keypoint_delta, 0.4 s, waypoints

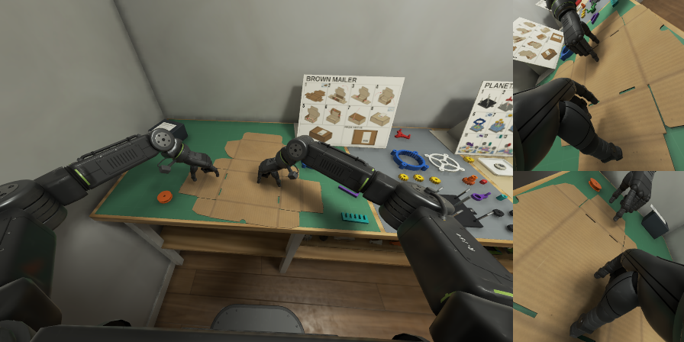R 40 509 414, 2 100 -1, -96 2 26, 51, tips 15 -9 104, 17 72 108, 5 37 63, -8 34 56, -17 33 50. L -188 485 418, 2 100 0, -97 2 -23, 48, tips 13 2 104, 13 -81 104, 5 -36 63, -8 -34 56, -17 -32 50. Base. Head 2 47. Camera 526, 0 73 68, 100 0 0

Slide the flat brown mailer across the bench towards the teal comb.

R487511516508499493494500508t498499500i496517496m500500500r500500500l499500499 L488535518496497501489501494t501500500i500500500m501500500r500500500l499500500 B500500500
